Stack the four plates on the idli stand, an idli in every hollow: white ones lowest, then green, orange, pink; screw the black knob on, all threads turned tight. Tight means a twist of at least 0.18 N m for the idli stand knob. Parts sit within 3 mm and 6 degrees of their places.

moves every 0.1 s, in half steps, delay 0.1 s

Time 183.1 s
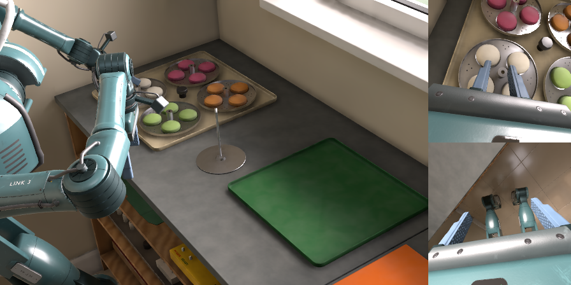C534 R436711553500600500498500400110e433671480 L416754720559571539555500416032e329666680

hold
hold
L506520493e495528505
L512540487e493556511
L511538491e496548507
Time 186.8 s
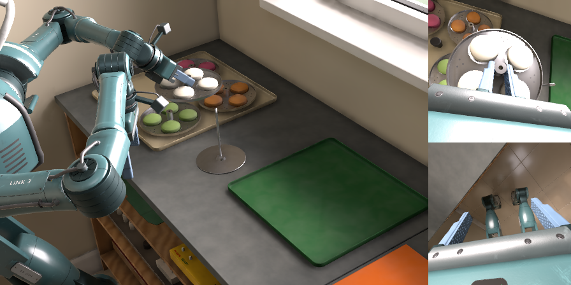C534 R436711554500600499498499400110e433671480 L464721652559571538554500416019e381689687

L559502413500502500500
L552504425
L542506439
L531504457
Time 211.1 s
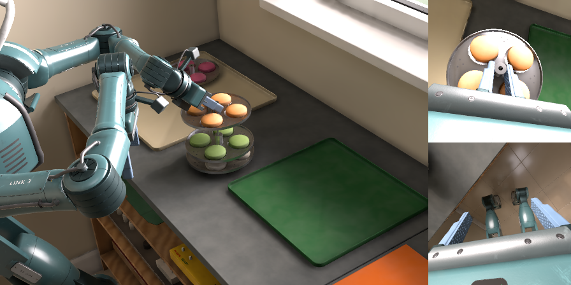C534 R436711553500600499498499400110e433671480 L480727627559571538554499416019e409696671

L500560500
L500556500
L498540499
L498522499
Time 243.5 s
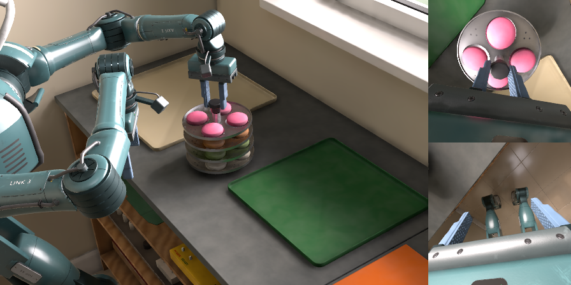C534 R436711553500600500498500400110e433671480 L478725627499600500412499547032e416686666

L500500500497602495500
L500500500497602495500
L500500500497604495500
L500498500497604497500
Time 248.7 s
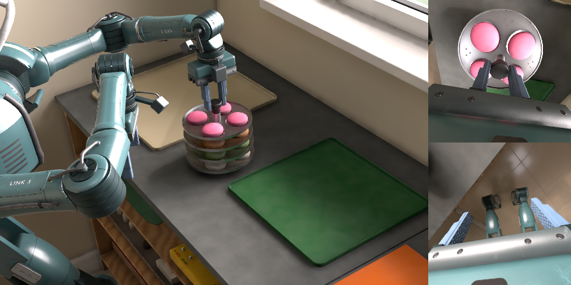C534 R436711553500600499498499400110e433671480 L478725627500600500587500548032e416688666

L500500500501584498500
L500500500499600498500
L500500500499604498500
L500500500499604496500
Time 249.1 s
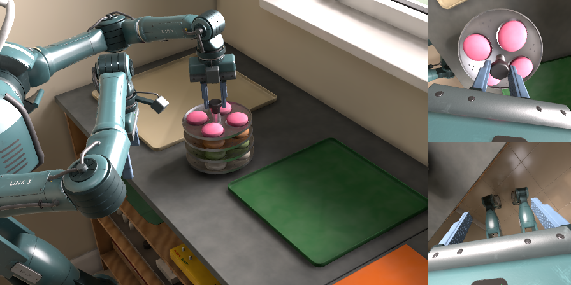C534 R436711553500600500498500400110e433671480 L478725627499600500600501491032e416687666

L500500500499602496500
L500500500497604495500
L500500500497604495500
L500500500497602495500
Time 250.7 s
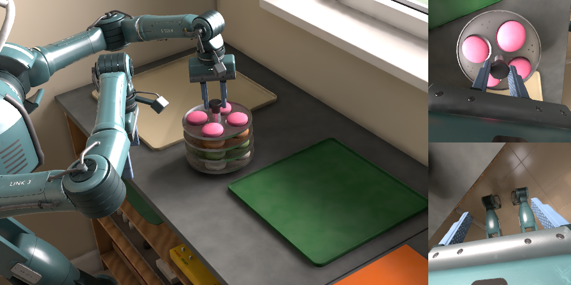C534 R436711553500600500498500400110e433671480 L478726627499600499400499509032e416686666

L500500500499604496500
L500500500499602496500
L500500500497604495500
L500500500497604495500e494492507
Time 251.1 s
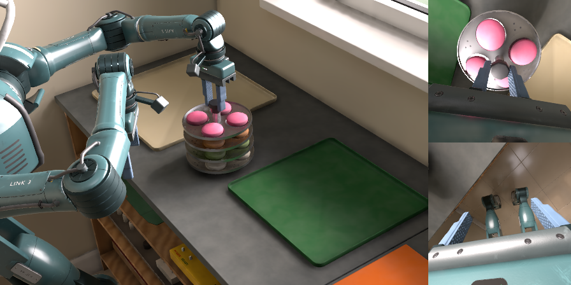C534 R436711553500600500498500400110e433671480 L478726627499600501436499577032e416686666

L500500500497602495500
L500500500497604497500
L500500500497596497500
L500500500496560499500
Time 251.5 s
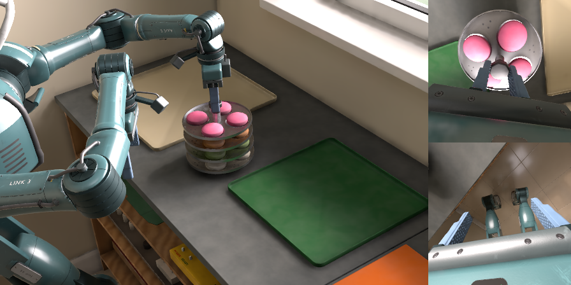C534 R436711553500600500498500400110e433671480 L478726627500600501509499600032e416685667

L500500500498522499500
hold
hold
L500500500498498501510
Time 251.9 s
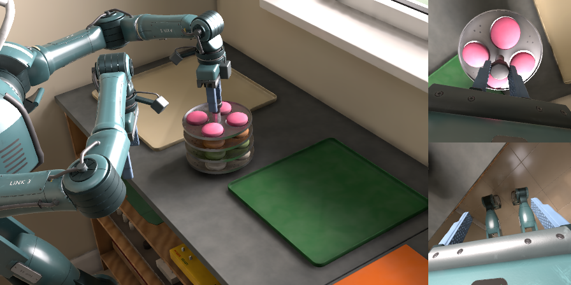C534 R436711553500600500498500400110e433671480 L478726627500600500526499596032e416685667

hold
L501498498498500499500
hold
L500500500500494500500
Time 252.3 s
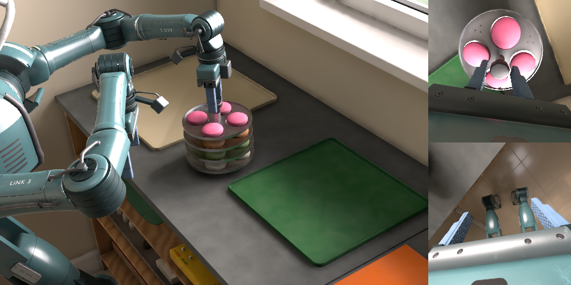C534 R436711553500600499498499400110e433671480 L478725627500600499526500597042e416686667

L500500500499456502500
L500500500499418502500
L500500500501400502500
L500500500501398502500
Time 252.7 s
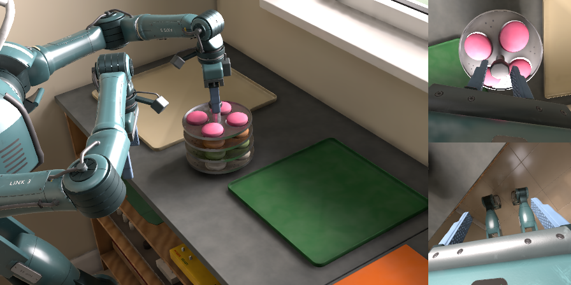C534 R436711553500600499498499400110e433671480 L479725627500600499484501599042e416686667

L500500500499398502500
L500502500499398502500
L500502500499398502500
L500500500501398502500
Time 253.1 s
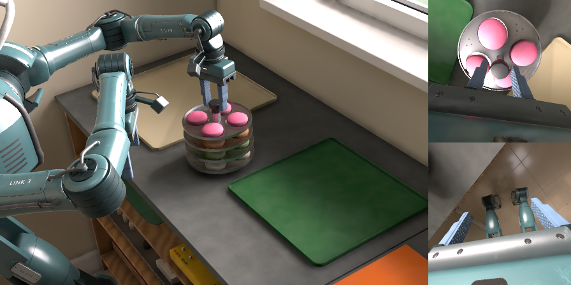C534 R436711553500600499498499400110e433671480 L478726627500600499419500559042e416686667

L500500500501396502500
L500500500499396502500
L500500500499396502500
L500500500499396502500e499492502
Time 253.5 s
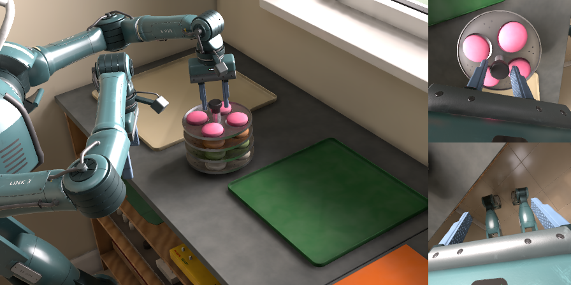C534 R436711553500600499498499400110e433671480 L479726627500600499403500475042e416687667

L500500500499396502500
L500498500501396502500
L500500500501396504500
L500500500499398502500
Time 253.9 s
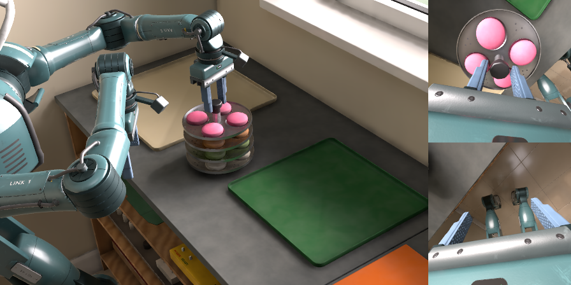C534 R436711553500600500498500400110e433671480 L479725627500600500449500414042e416686666

L500500500499396502500
L500500500499396502500
L500500500501398502500
L500500500501396502500
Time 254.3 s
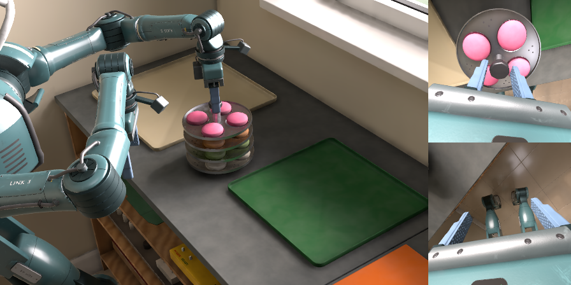C534 R436711553500600500498500400110e433671480 L479725627500600499516499401042e416687667

L500500500501396502500
L500500500499398502500
L500500500499398502500
L500500500499396502500
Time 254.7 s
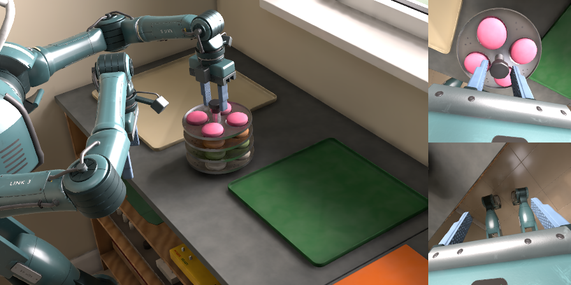C534 R436711553500600499498499400110e433671480 L479725627500600499586499449042e416687667

L500500500501396504500
L500500500501398504500
L500500500499398502500
L500500500499404502500
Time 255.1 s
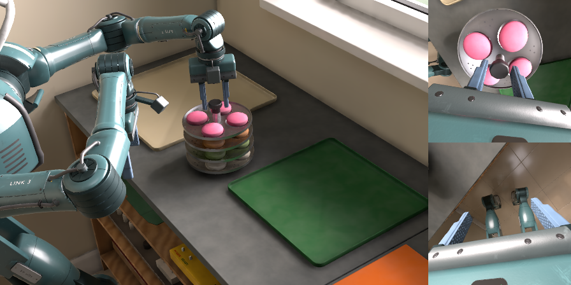C534 R436711553500600500498500400110e433671480 L479725627500600499597500525042e416688666

L500500500499440502500
hold
hold
hold
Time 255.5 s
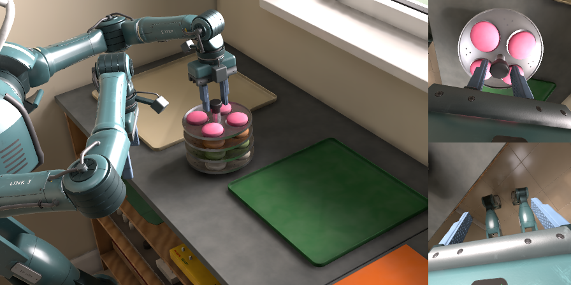C534 R436711553500600499498499400110e433671480 L479725627500600499587501550042e416688666

L498502501502500501460
L498502501502508501460
L500500500501544498460
L500500500499582498500
L500500500499600498500
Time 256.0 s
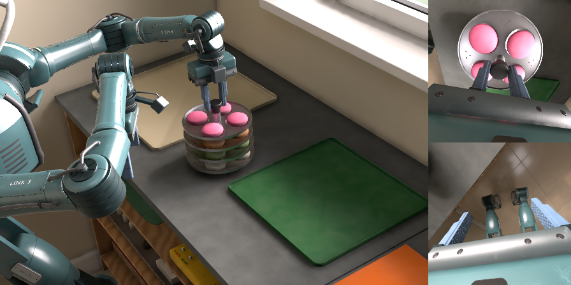C534 R436711554500600499498499400110e433671480 L478726627500600500596500529032e416688666

L500500500499602496500e499492502
L500500500499602496500
L498500499499604496500
L498500499499604496500
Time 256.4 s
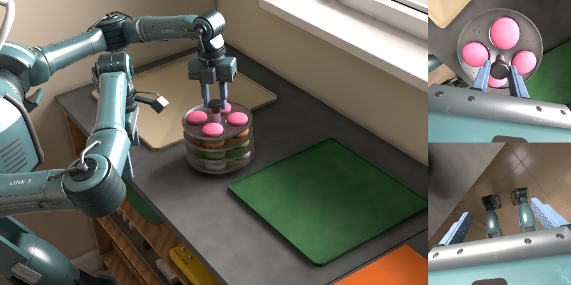C534 R436711553500600500498500400110e433671480 L478726627499600500589501454032e416687666

L500500500499604496500
L500500500497604495500
L498500499497602495500
L498500499497602497500
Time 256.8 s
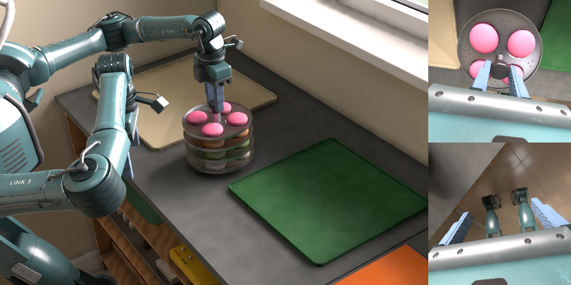C534 R436711553500600500498500400110e433671480 L479726627499600501529501404032e416687666

L498500499496604499500
L498500499496602499500
L498500501497604497500
L498500501496604499500
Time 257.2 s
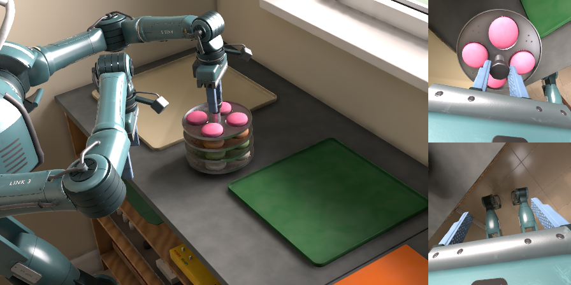C534 R436711553500600500498500400110e433671480 L479726627500600501462501407032e416687666

L498500501498602499500
Re500500500 L499500502500602500500e499492502
L499500502500602500500
L499500502501602498500
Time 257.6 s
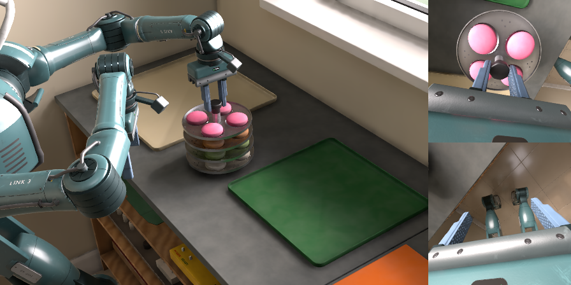C534 R436711553500600500498500400110e433671480 L478726627500600500408500462032e416686667

L499500502499604498500
L499500502499604496500
L499500502499602496500
L499500502499604496500
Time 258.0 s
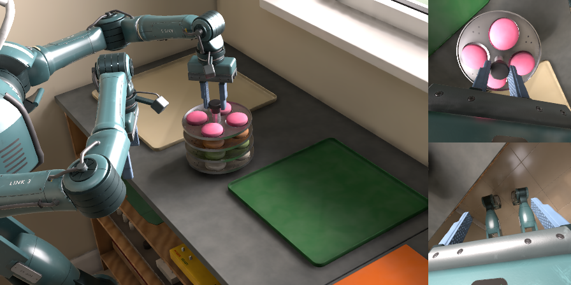C534 R436711553500600500498500400110e433671480 L478726627499600500412499547032e416686666

L501500502499604496500
L501500502499604496500
L502500501497602495500
L502500501497602495500
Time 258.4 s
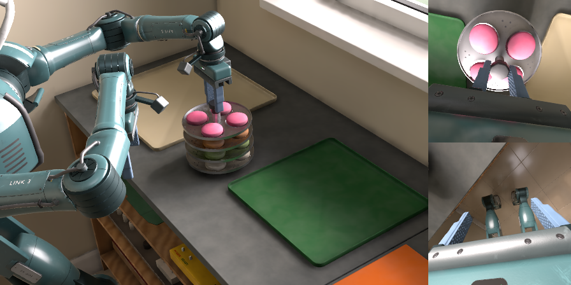C534 R436711553500600500498500400110e433671480 L478726627499600501461499592032e416686666

L502498501497596497500
L500498500497560497500
hold
hold
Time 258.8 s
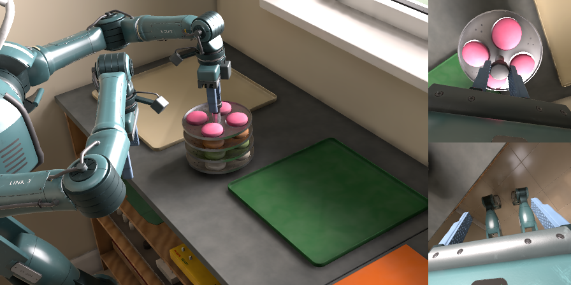C534 R436711553500600500498500400110e433671480 L478726627500600500526499597032e415686667

L500498500498500501500
hold
hold
L500498500498500499510
hold
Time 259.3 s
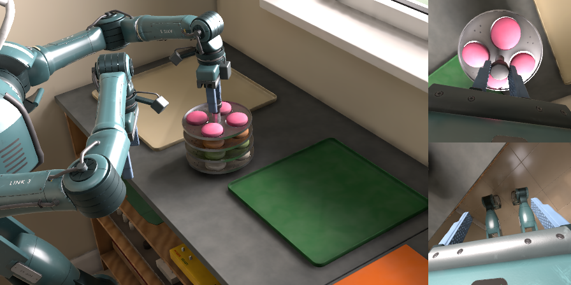C534 R436711553500600500498500400110e433671480 L478726627500600500526500597032e416686667

L500500500
hold
L500502500499492502500
L500500500499456502500
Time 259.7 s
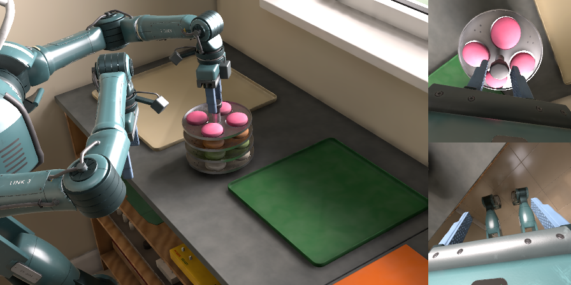C534 R436711553500600499498499400110e433671480 L478726627500600500525500597042e415686667

L500500500499418502500e499492502
L500500500499400502500
L500500500501396502500
L500500500501398502500
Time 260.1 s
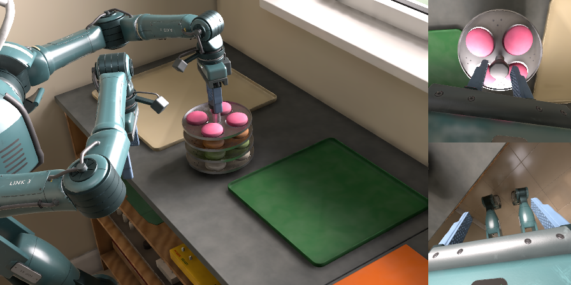C534 R436711553500600499498499400110e433671480 L478726627500600500456500590042e415686667

L500500500499398502500
L500500500499398502500
L500500500499398502500
L500500500499396502500
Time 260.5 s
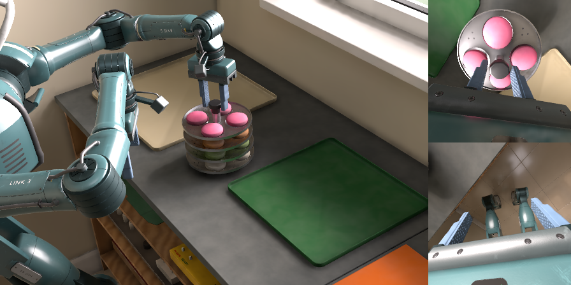C534 R436711553500600499498499400110e433671480 L478726627500600500409500542042e415686667

L500500500501396502500
L500500500501396502500
L501500498499396502500
L500500500499398502500
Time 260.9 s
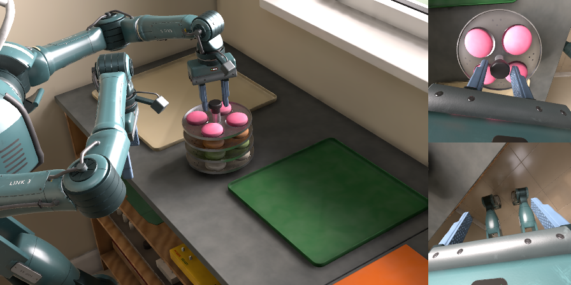C534 R436711553500600500498500400110e433671480 L478726627500600500406500465042e416686667

L500500500499398502500
L500500500501396502500
L500500500501398502500
L500500500499398502500
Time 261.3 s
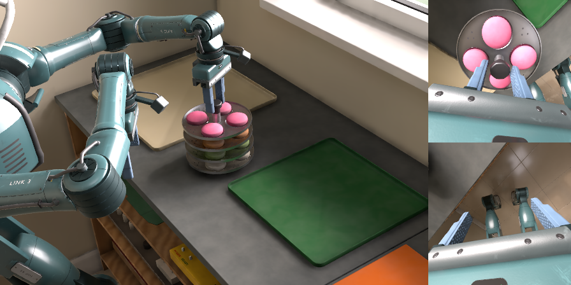C534 R436711553500600499498499400110e433671480 L478726627500600500459500409042e416687667

L498500499499398502500
L500500500499396502500
L500500500501404502500e500496500
L500500500501440502500
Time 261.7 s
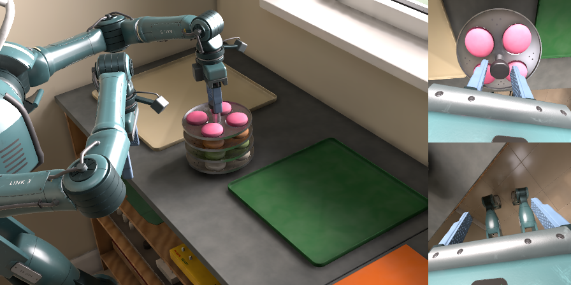C534 R436711553500600500498499400110e433671480 L478726627500600499534499406042e416688667

hold
hold
L500500500500500500500
hold
L500500500500500500460
L500500500500500500460
L500500500500500500460
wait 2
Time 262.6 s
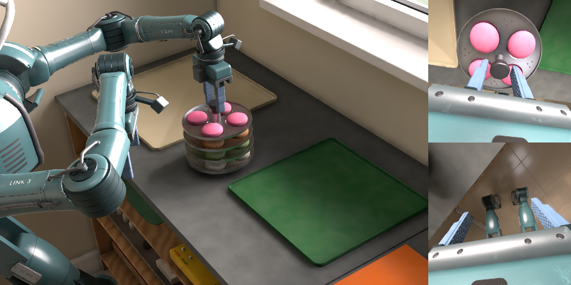C534 R436711553500600499498499400110e433671480 L478726627500600500550500414042e416687666

L500500500500500500463
hold
hold
L500500500500508500500
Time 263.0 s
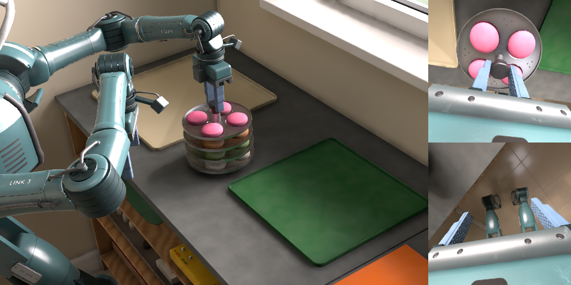C534 R436711553500600500498499400110e433671480 L478726627500600500550500414032e416687666

L500500500498544499500
L500500500499584498500
L500500500499602498500
L500500500499604498500
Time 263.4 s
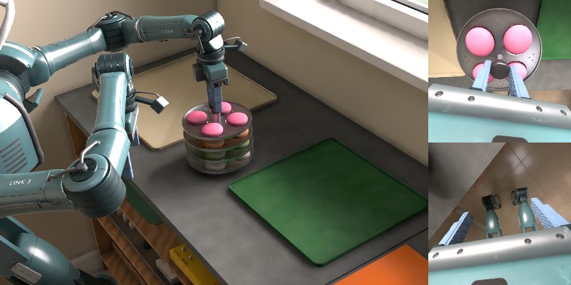C534 R436711553500600500498500400110e433671480 L478726627500600500519500402032e416687666

L500500500499604498500
L500500500499606498500
L500500500499606498500
L500500500499606498500
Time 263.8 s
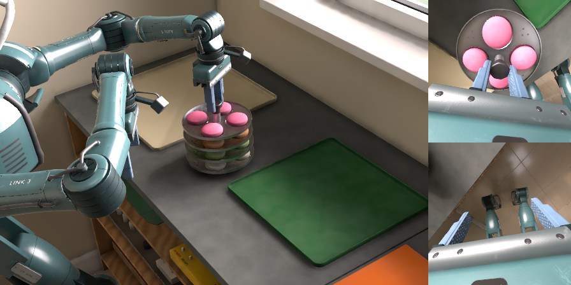C534 R436711553500600500498499400110e433671480 L478726627500600500443500418032e416687666

L500500500499604498500
L500500500499606498500
L500500500499606496500e499492502
L500500500499606496500
